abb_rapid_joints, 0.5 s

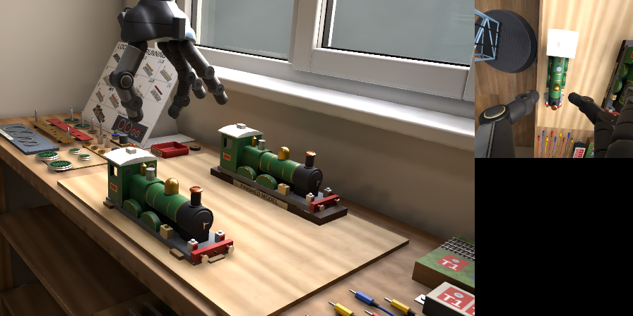R joints 10 11 11 131 -3 39 -13, 517 0 230, 0 0 -100, 96 28 0, 55, tips 0 -40 176, 30 124 157, 0 38 178, -30 124 157. Torso joints 478. Camera 260 -745 397, 47 83 -30, 88 -47 7
MoveAbsJ [10.1,10.9,10.8,130.5,-2.9,38.9,-13.4], vmax, fine, tool0;
g_MoveTo 54.8;
Set_thumb [0.0,-40.1,175.9];
Set_index [30.3,123.9,157.4];
Set_middle [0.0,38.0,178.1];
Set_ring [-30.3,124.2,157.1];
Set_torso [477.6];

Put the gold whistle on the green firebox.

Stop;
